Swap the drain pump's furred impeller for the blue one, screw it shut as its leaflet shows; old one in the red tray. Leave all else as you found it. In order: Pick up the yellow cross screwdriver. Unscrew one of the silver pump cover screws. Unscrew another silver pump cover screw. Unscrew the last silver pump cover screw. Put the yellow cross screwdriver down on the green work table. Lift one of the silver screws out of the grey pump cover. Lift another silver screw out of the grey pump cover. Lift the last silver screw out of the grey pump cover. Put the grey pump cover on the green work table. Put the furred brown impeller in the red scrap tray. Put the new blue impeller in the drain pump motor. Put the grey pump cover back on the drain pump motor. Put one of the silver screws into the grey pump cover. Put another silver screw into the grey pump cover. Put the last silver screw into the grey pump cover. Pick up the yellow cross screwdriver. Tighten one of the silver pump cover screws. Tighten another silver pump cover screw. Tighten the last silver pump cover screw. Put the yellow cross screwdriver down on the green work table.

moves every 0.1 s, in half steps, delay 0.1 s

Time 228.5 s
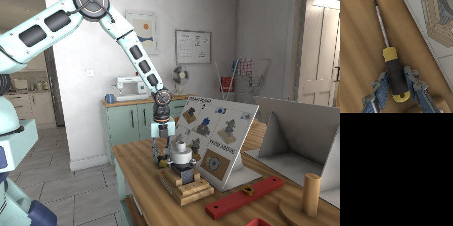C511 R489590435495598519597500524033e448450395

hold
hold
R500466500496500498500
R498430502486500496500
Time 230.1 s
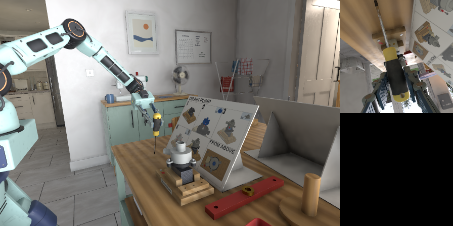C511 R484550442545546423586500551032e404458449

R494512506452484467500
R498530502464488474500
R500532500480492486500
R500522500
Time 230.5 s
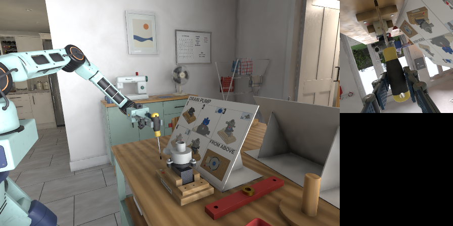C511 R483553443559509420581500559032e395481460

R498516498500500500500
R500516498
R500512500
R500504500
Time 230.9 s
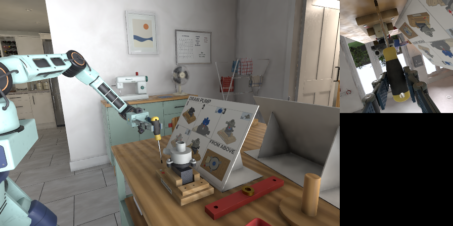C511 R483557443560508420580500560032e394486461

hold
hold
R500502500
R500506500
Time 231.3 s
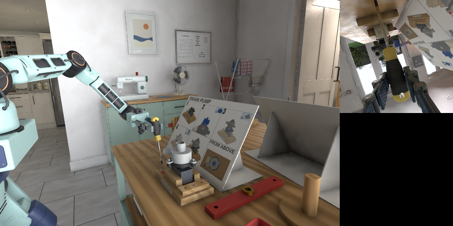C511 R483557443560508420580500560032e395486461

hold
hold
R502504498512500510508
R502504498526500520500
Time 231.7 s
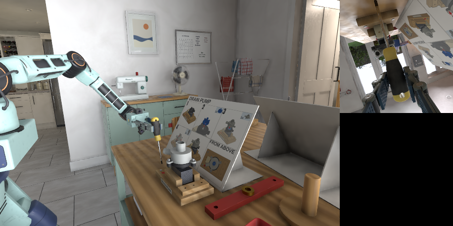C511 R483557443560508420580500560032e395487461

R500504500534500526500
R502506500534500526500
R502506500534500524500
R502506500534500524500
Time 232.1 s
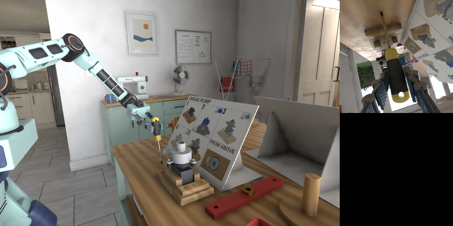C511 R483556443555536425580501560033e397470457

R502508500534500524500
R502508500534500524500
R502508498534500524500
R504508498534498524500
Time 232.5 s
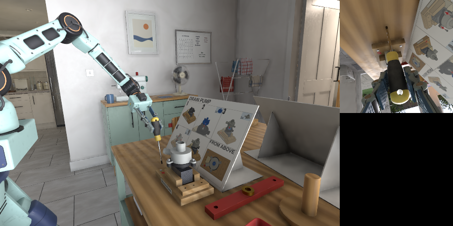C511 R483556443547562437580500559033e402454447

R504508498534498524500
R502510496532500524500
R502510496532500526500
R502510496534500526500
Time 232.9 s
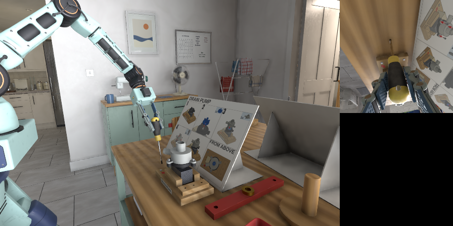C511 R483556442534582454580500560033e408441435

R504510496534500524500
R502510496532500524500
R502512496532500526500
R502512496532500524500e547488431
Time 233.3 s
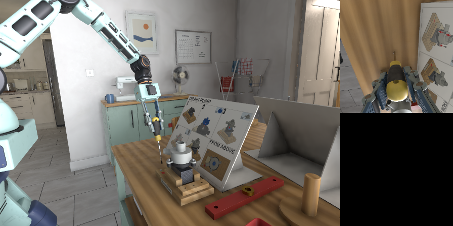C511 R484556442519595475580500560033e416434421

R502510496520500514500
R502510496508500506500
R500510500
hold
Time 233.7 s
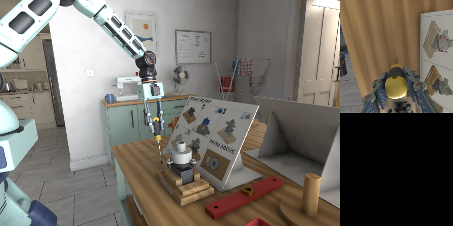C511 R484556442510598486580500560032e422432411

R500510498500500500490
hold
hold
hold
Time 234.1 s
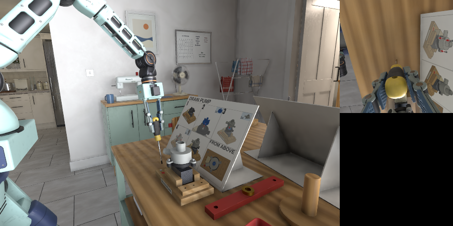C511 R484556442511598486580500560032e422432411

hold
hold
R502462498
R500414498
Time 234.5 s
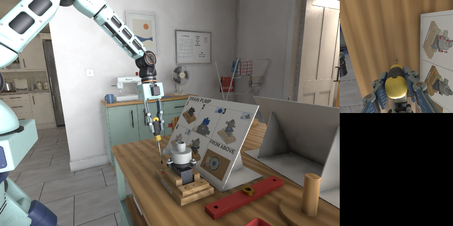C511 R484556442510598486580500560031e422432411

R500386498
R498388496500496500500
R498396488500478502500
R498402474502456504500
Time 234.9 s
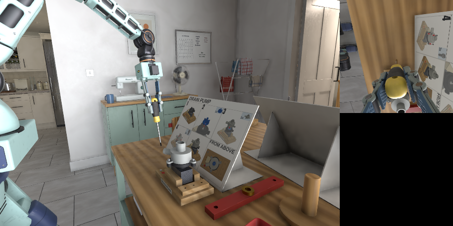C511 R484533441511599487578499563031e414425405

R500430458504428506500
R505454446504408506500
R509474444502400508500
R513482446500398508500
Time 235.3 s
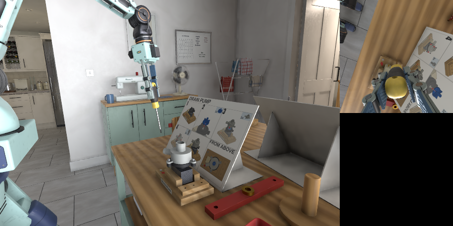C511 R484519431512599496532499595031e407417392

R517488450498398508500
R519488454498398508500
R520490456498396506500
R520492460496398506500
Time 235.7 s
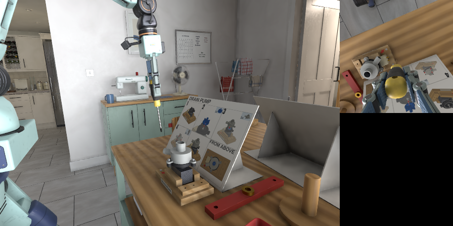C511 R488516421506600503458500591031e408416385

R520492462494396504500
R520494464494398502500
R516494462496398502500
R514494460496398502500
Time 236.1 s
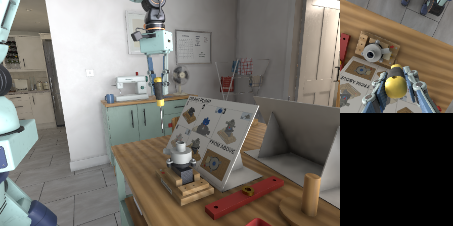C511 R492514412501600502407500536031e413418381

R514496460496398500500
R512498458498396498500e510502470
R512498456500398498500
R513498452500400500500
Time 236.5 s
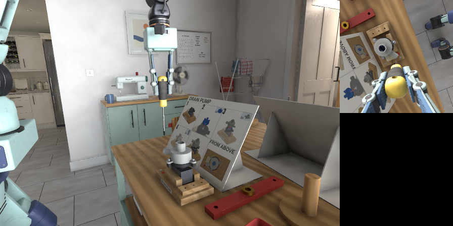C511 R495513404500600500408500460031e415419376

R513502452500398500500
R513510454500398500500
R508530464500402500500
R506548476500408500500
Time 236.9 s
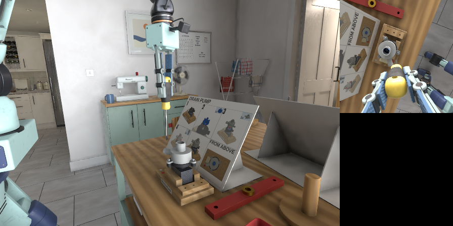C511 R497515393500600500461500408031e417420369

R502562488500422498500
R502560498500440498500
R500538502500466500500
R500514500500488500500
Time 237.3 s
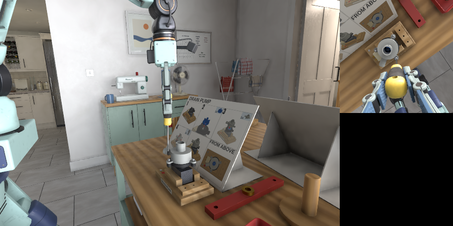C511 R498527392500600500512500401031e421422365

hold
hold
R500498502500500500500
hold
hold
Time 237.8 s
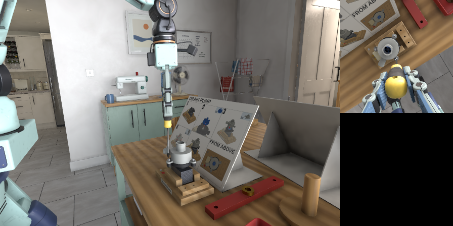C511 R498528392500600500514500401031e422423364

R500498502
hold
hold
hold
R500504500
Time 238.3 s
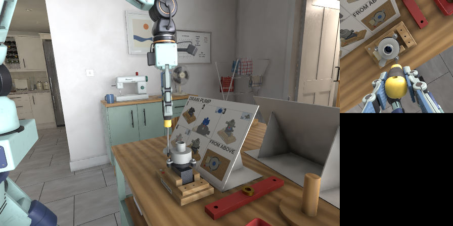C511 R498528392500600500514500401031e422423364

R502508502500498500500
R502512502
R502512500
R500510500
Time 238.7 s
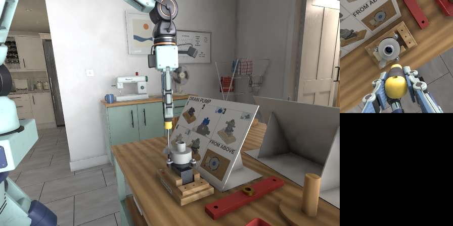C511 R498529392500600500515500401031e423423364

R500504500
hold
hold
R500504498500550500500
R500504498500600500500
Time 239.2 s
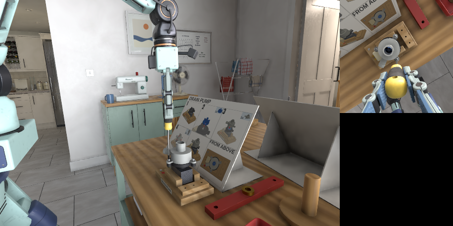C511 R498530392500600500515500401031e423424364

R498504498500618500500
R498502498500622500500
R498502498500620500500
R498502498500622500500
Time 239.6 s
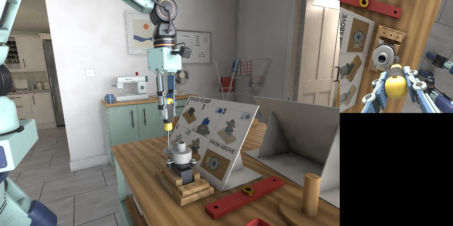C511 R498530391500600500439500421031e422422369

R498502500500620500500
R498502500500620500500
R498502500500620500500
R498502500500618500500
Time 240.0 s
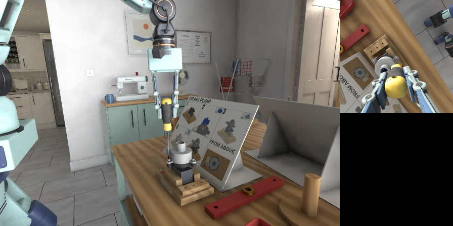C511 R497530391500600500400500500031e420421374

R498502502500618500500
R500502502500618500500
R500502502500620500500
R500502502500620500500
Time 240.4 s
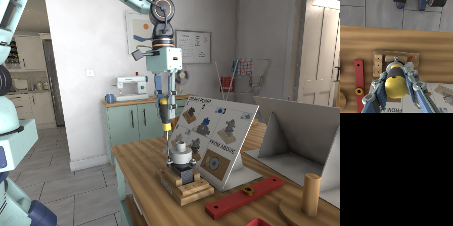C511 R496530391500600500437500578031e419421379

R500502502498622500500
R500502502498620500500
R502504502500618500500
R502504500500620500500
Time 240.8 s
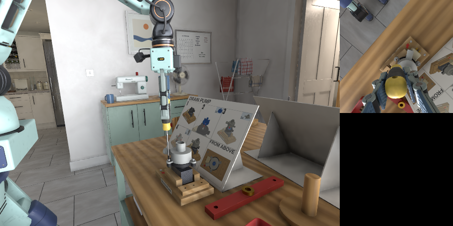C511 R496530392500600500521500598031e418421383

R502504502498620500500
R502504502498622500500
R502504500498620500500
R502504500498618500500
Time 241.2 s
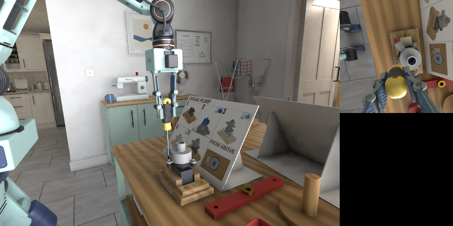C511 R497530392500600500590500543031e418422388

R502504500498620500500
R502504498498620500500
R502504498498620500500
R502504498498618500500
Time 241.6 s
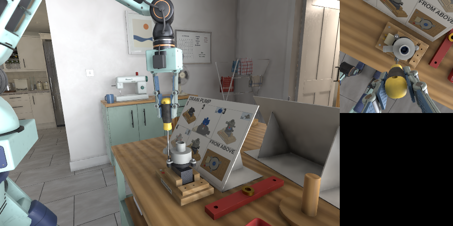C511 R497530392500600500590500457031e418423393

R502504498498620500500
R502504498498610500500
R502504498500570500500
R500504498500526500500
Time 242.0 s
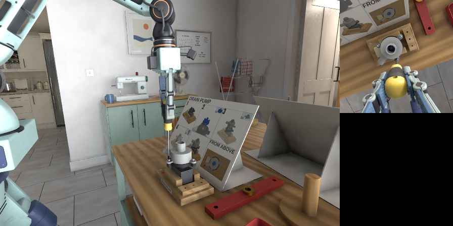C511 R498530391500600500525500403031e418424399

hold
R500504500
hold
R500496502
R498490504498490500500
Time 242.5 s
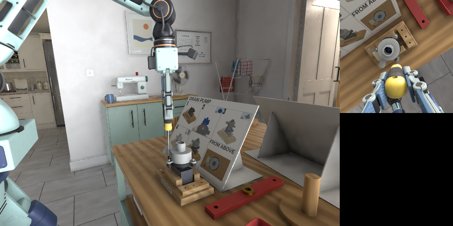C511 R498530391500600500514500401031e418425400

R498490504500450500500
R498496504500404500500
R500500500500384500500
R498500502500380500500
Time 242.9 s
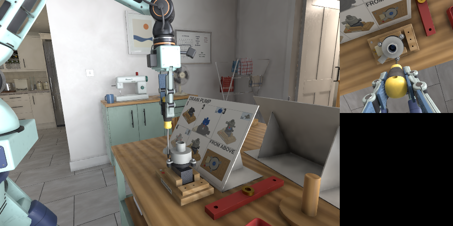C511 R497529392500600500548500412031e417423398

R496498500502382500500
R496498500502382500500
R498500500500382500500
R498500500500380500500
